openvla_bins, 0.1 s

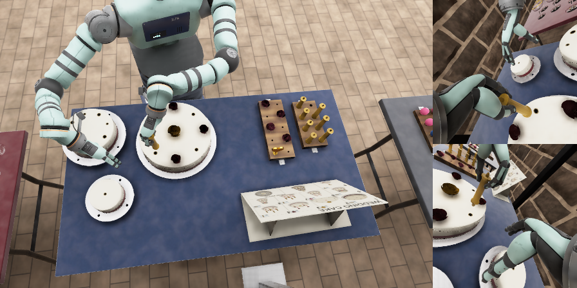R -385 45 966, 2 30 95, 85 50 -18, 81, tips 13 -10 103, 18 89 104, 3 90 105. L -231 -22 968, -4 39 92, 40 -84 37, 12, tips 13 -26 104, 19 -51 105, 3 -50 105. Base. Camera 1117, 5 -39 -92

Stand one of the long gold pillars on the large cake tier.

128 128 128 128 128 128 255 128 128 128 128 128 128 128 128 128 127 129 129 128 128 128 1 128 128 128 128 128 128 128 128 128 128 128 128
